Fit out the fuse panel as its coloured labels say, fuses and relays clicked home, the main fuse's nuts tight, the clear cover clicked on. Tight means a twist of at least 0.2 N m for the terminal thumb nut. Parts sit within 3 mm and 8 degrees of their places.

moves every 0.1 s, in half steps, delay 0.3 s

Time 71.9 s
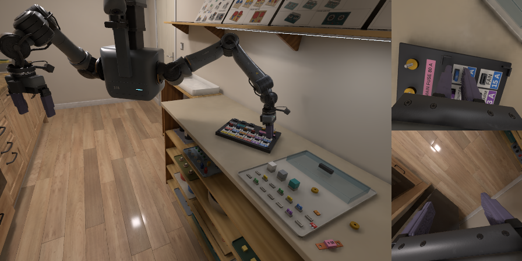C528 R365574407500600500599500487094e338504479 L608632488521597486446500416023e545521538

L480472452502510504500
L475478428504512505500
L468486414505516506500
L464492406505516506500
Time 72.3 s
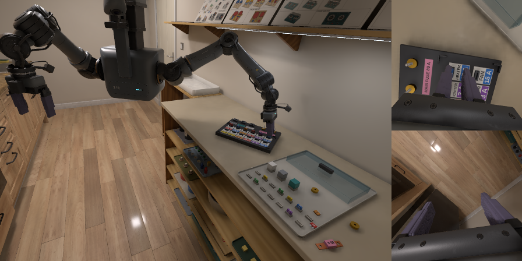C528 R365575407500600500599500487094e338504479 L606625483519597486442499418023e543519537

L464494406505516506500
L464498406505516506500
L466500407507516505500
L466502407507516505500
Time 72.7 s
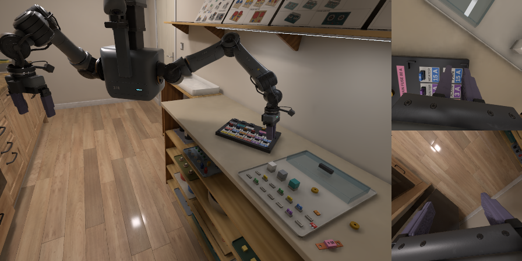C528 R365575407500600500599500487094e339504479 L598623463513598488433499426023e545521525

L466502407505516503500
L466504410504516505500
L467506412504516505500
L469510416507514505500
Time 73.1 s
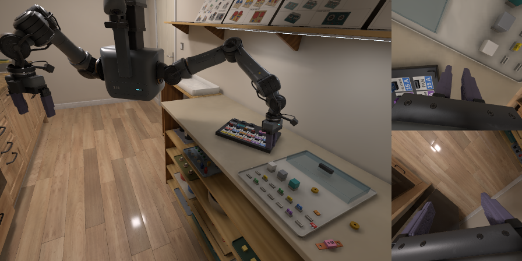C528 R365575407500600500599500487094e339504479 L591623443508599491424500435023e546526508

L469514416505514503500
L470520418505516503500
L473524424508516503500
L476528441505514503500
